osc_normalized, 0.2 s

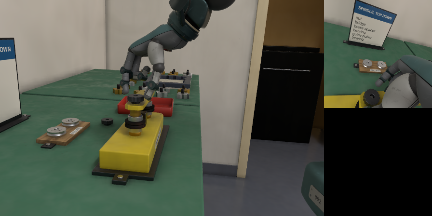R 471 -180 136, 25 21 -95, 63 -78 0, 29, tips 15 16 124, 15 77 125, 7 43 74. Camera 521 344 245, -19 -95 -26, -98 18 4

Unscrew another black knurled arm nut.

[0.001, 0.000, -0.042, 0.000, 0.000, 0.000, 0.38, 0.000, 0.000, 0.000, 0.000, 0.000, 0.000, 0.000, 0.000, 0.000]
